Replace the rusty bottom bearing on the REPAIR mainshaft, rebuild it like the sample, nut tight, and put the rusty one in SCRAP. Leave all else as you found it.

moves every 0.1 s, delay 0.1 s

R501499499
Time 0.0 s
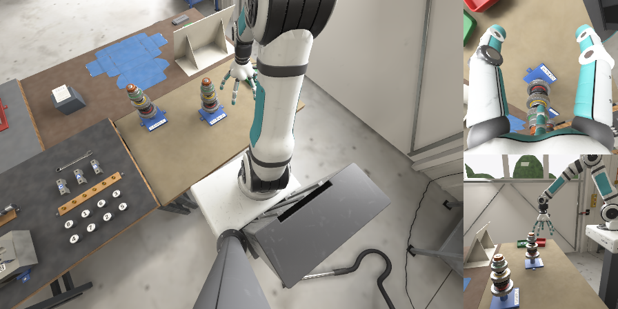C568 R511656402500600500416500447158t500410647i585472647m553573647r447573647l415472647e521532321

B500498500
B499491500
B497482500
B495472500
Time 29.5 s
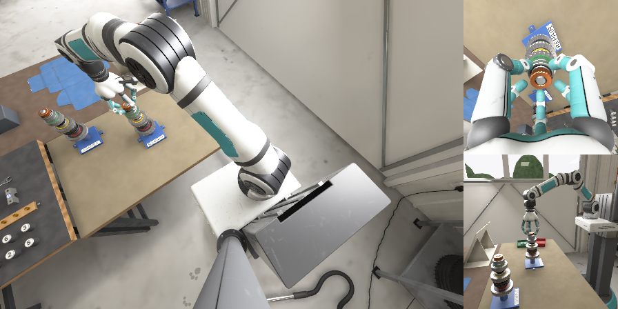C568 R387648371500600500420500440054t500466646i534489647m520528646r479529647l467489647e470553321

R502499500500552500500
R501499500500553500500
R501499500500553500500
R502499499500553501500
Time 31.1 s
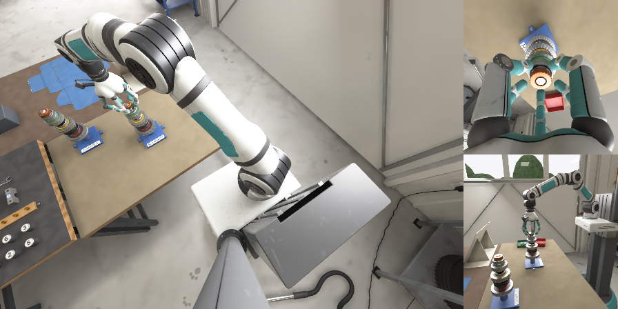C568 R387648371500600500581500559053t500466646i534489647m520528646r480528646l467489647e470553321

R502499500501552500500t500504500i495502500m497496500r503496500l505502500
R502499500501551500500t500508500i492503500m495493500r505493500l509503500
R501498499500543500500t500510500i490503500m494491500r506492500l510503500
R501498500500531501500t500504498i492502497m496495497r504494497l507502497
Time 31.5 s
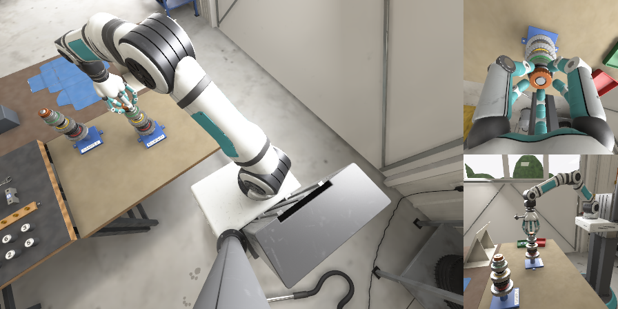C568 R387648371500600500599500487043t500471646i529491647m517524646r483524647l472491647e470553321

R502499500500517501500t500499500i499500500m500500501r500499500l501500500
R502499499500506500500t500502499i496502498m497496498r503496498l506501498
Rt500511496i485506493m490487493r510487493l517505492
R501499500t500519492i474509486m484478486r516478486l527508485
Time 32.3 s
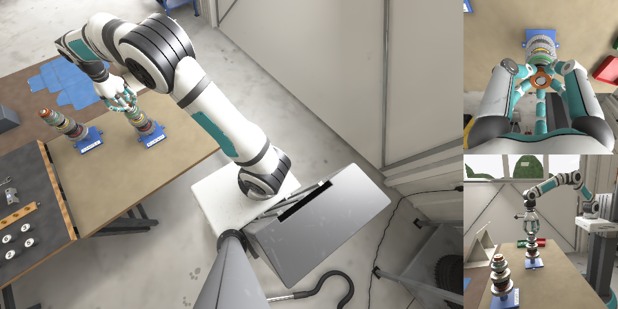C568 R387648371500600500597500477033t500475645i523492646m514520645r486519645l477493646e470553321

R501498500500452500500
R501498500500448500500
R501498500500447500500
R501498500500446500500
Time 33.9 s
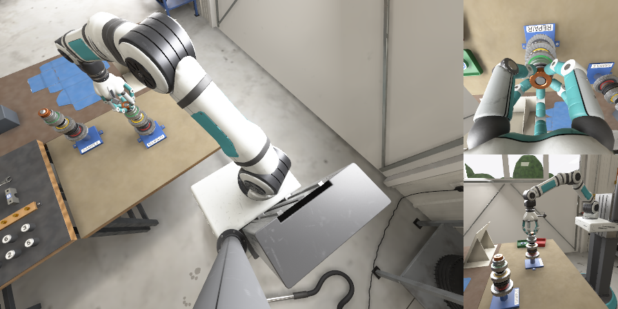C568 R387648371500600500404500526033t500475645i523492646m514520645r486519645l477493646e470553320

R502499499500447500500
R502499499500446500500
R502499499500446500500
R502499499500447500500
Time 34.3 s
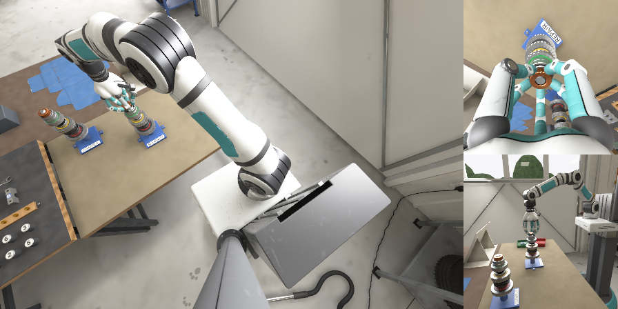C568 R387648371500600500414500449033t500475645i523492646m514520645r486519645l477493646e470553321

R502499500500447500500
R502499500500447500500
R502499500500447500500
R502499500500446500500
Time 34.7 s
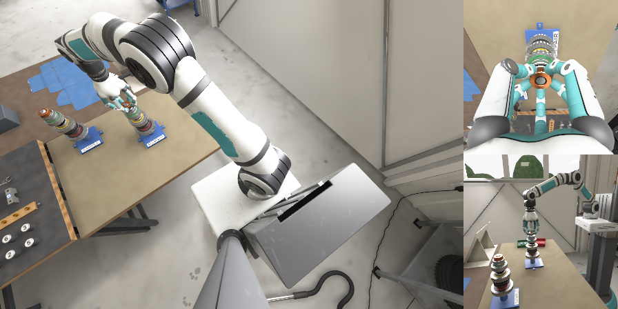C568 R387648371500600500476500403033t500475645i523492646m514520645r486519645l477493646e470553321

R502499500500446500500
R502499500500447500500t500518491i475509485m487478486r515480486l526506485
R502499500500454500500t500508497i488504495m494490495r507490495l513503495
R502499500500465500500t500499500i500500501m500500501r500499500l501500500
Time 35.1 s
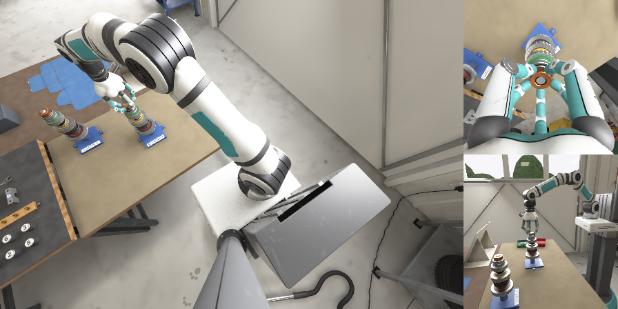C568 R387648371500600500551500414033t500475645i523492646m514520646r486519645l477493646e470553321

R502499500500481500500i501500500m500501500r500501500l499500500
R501499500500496500500m501500499
R501499500500510501500t500500499i500500499m501500499r500501499l500500499
R501499499500521501500t500498499i501499499m501501499r500501499l499500499
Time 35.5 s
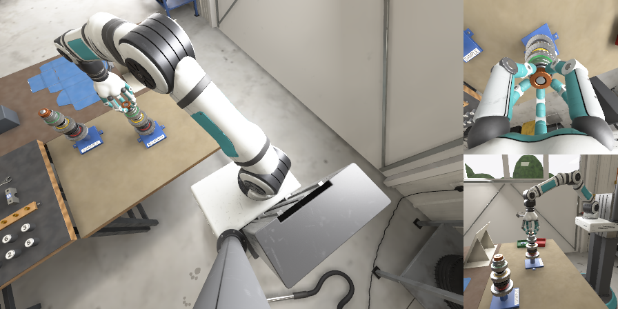C568 R387648371501600500568500427037t500474646i525492646m515522646r485521646l474493647e470553321

R502499499500534500500t500494500i506498500m504504500r496505500l494497500
R502498500500545500500t500492501i509498500m505506500r494507500l492496500
R501498500500551500500m504505501l493497500
R501499499500553500500i504499500r497503501l496498500
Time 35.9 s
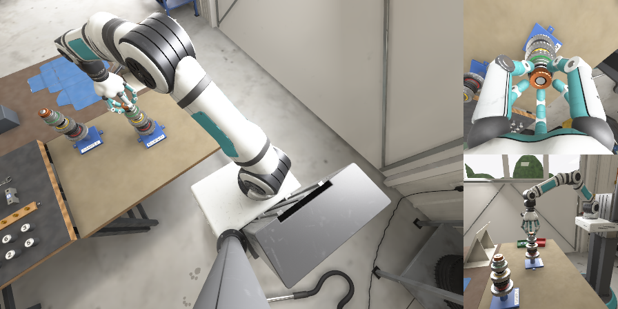C568 R387648371500600500520500402049t500467646i531490646m519526646r481526646l469490646e470553321

R501499499500553500500
R502499500500553500500
R502498500500553500500
R502499500500553500500
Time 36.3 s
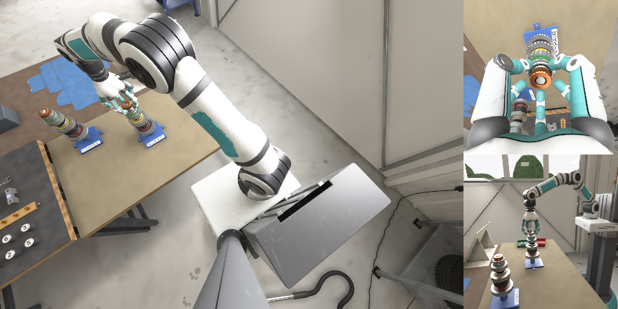C568 R387648371500600500452500412053t500465646i533489646m520527646r479528647l466489646e470553321

R501499499500552500500
R501499499500552500500
R501498500501553500500
R502499500501553500500
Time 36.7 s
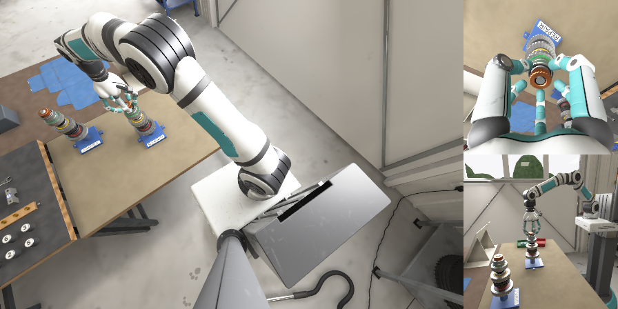C568 R387648371500600500402500481053t500465646i533489646m520528646r479528647l466489646e470553321

R502499500500553501500
R502499500500553501500
R502498500500553500500
R501499499500552500500
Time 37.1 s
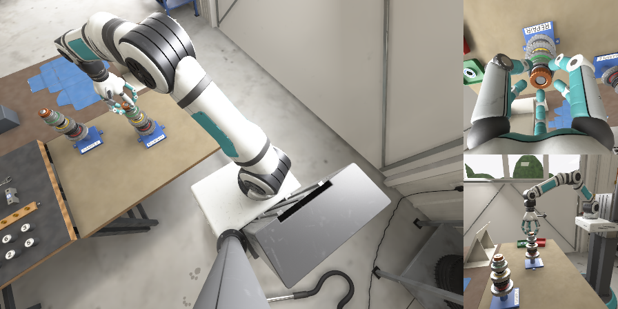C568 R387648371500600501418500557053t500465646i533489646m520528646r479528647l466489646e470553321

R501499499500552501500
R502499499500553501500
R502498500500553500500
R501499500500553500500
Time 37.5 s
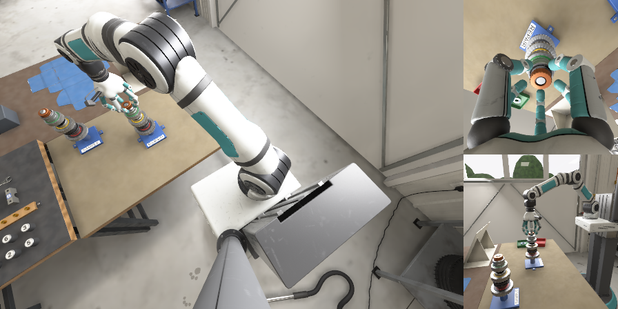C568 R387648371500600500483500598053t500465646i533489646m520528646r479528647l466489646e470553320

R501499500500553500500
R502499499500553501500
R502499499500553501500
R502498500500553500500r501499500
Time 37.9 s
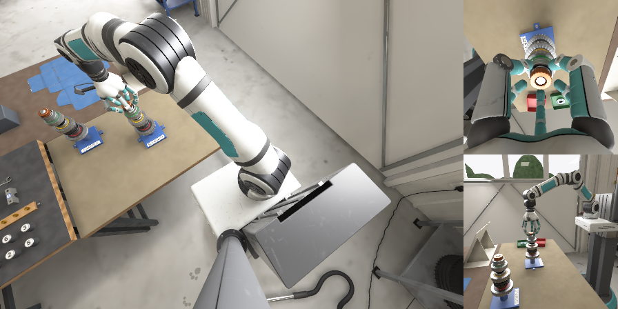C568 R387648371500600500558500582053t500465646i533489646m520528646r479528647l466489646e470553321

R501498500500552500500t500503500i497501500m498497500r503497500l503501500
R501499500500552500500t500507500i494502500m496494500r505494500l507502500
R502499499500545500500t500510500i491503500m494492500r506492500l510503500
R502499500501534500500t500507500i491503500m497496500r503496500l510503500
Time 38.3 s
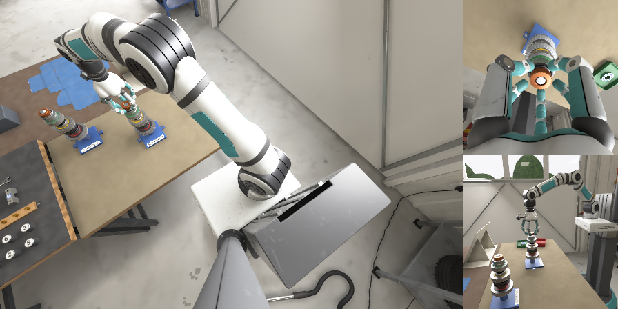C568 R387648371500600500596500526048t500468646i531490646m519526647r481526647l468490646e470553321

R502499500501520500500t500504500i496502500m497496500r503495500l504501500
R501499499500508501500t500499500i496502500m498497500r500499499
Rt500506497i493502496m494493496r506491495l508502496
R502499500500500500500t500513494i483506491m488485490r511484490l518506491
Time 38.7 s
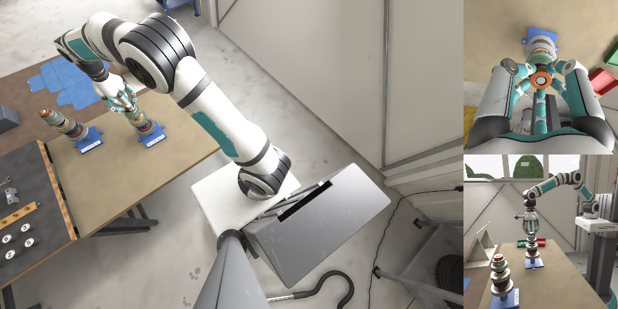C568 R387648371500600500600500493037t500473647i525492647m516521647r485522647l475492647e470553321

Rt500516492i481507489m487483488r513481488l521507488
Rt500515493l520507489
R501498500500492500500i481506490
R501498500500481500500i482506490r512483489l519506490
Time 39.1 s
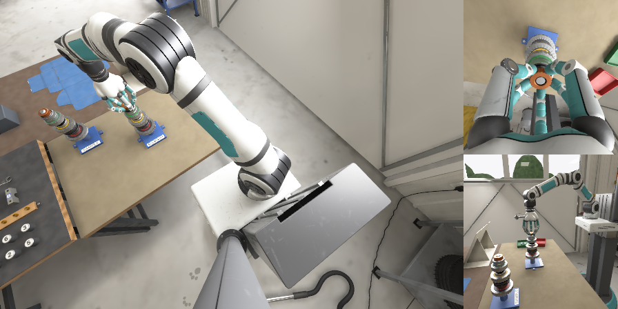C568 R387648371500600500600500494034t500475646i524493646m515520646r485520646l477492646e470553321

R501498499500468500500i482505490
R501498499500456500500
R502498499500450500500i481505490m488483489r513482489l519507489
R502498500500449500500t500516492i478505488m486480487r515480487l522508487
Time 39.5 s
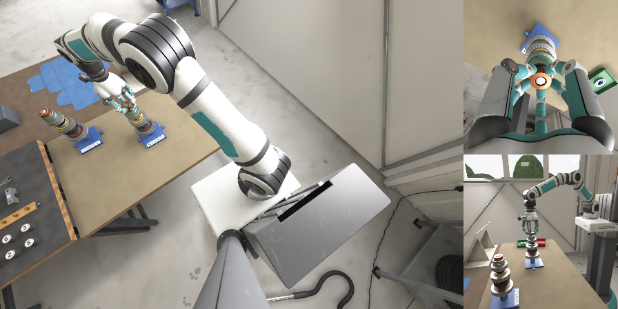C568 R387648371500600500589499546034t500475646i524493645m514520646r485520646l477492646e470553320

R502498500500448500500t500519490i475506486m484478484r517478484l525509485
R502498499500448500500t500520489i474507484m483477483r517477483l526510483
R501498499500448500500
R501498499500448500500
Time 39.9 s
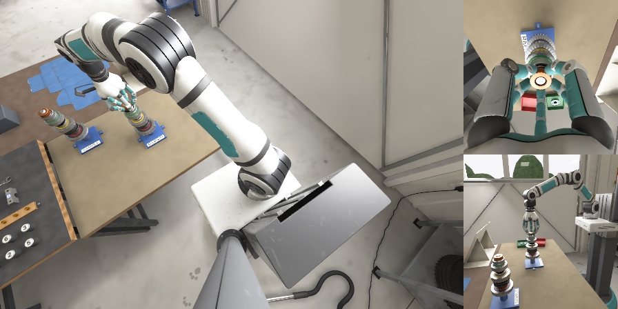C568 R387648371500600501532499595033t500475646i523493645m514519646r486520646l477492646e470553320

R502498500500448500500
R502498500500448500500
R501499500500448500500
R501499500500448500500
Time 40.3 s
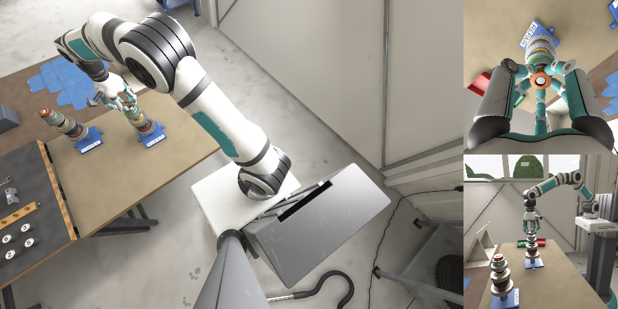C568 R387648371500600500456500590033t500475646i523493645m514519646r486520646l477493646e470553320

R502499500500448500500
R502498499500448500500
R502498499500448500500
R501498499500449499500
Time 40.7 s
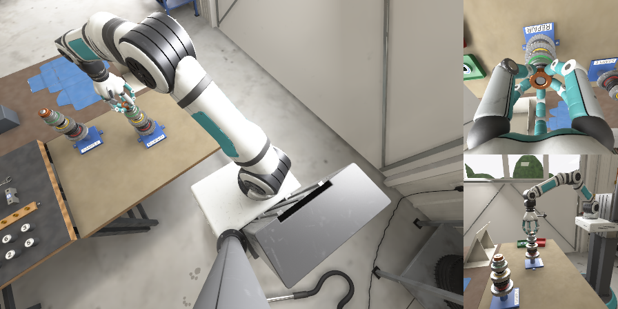C568 R387648371500600500406500533033t500475646i523493645m514519646r486520646l477493646e470553321

R501499500500456499500
R501499500500467500500
R502498500500480501500
hold
